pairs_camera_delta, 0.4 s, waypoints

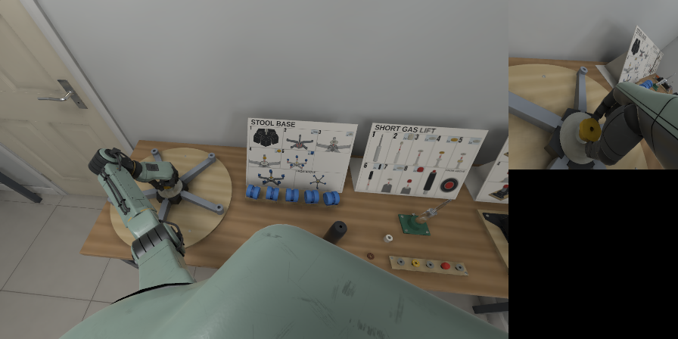R -350 57 918, 0 58 81, 91 -34 24, 21, tips 10 29 147, 20 84 149, 8 54 76, -13 52 67. Base. Head -61 54. Camera 1625, 0 -58 -81

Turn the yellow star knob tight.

position x=-3 y=-5 z=-1 rotation rx=+0.1 ry=+0.3 rz=+0.9 grip=+2 thumb thumb_x=+0 thumb_y=-1 thumb_z=+0 index index_x=+0 index_y=+1 index_z=+0 middle middle_x=+0 middle_y=-1 middle_z=+1 ring ring_x=+0 ring_y=+0 ring_z=+0 | base forward=+0 left=+0 turn_left=+0.0
